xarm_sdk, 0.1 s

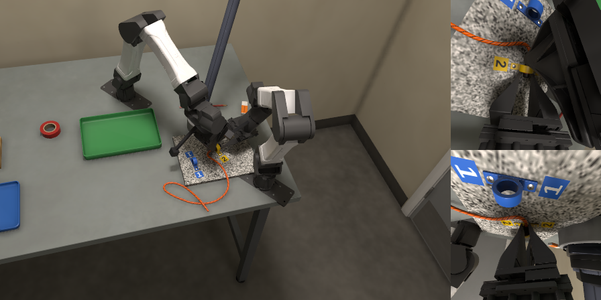R 80 101 882, -43 28 -86, -20 -96 -21, 11. L 45 116 887, 32 -39 -86, -26 -91 32, 22. Camera 819 570 1976, -55 -31 -78, -58 81 9
right.set_servo_cartesian([79.9, 101.3, 881.9, -166.6, 27.7, -5.7])
right.set_gripper_position(122)
left.set_servo_cartesian([45.3, 115.9, 886.6, 159.9, -23.0, -7.8])
left.set_gripper_position(248)

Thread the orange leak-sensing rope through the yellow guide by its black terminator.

right.set_gripper_position(9)
left.set_servo_cartesian([45.1, 115.6, 886.6, 159.9, -23.0, -7.8])
left.set_gripper_position(148)
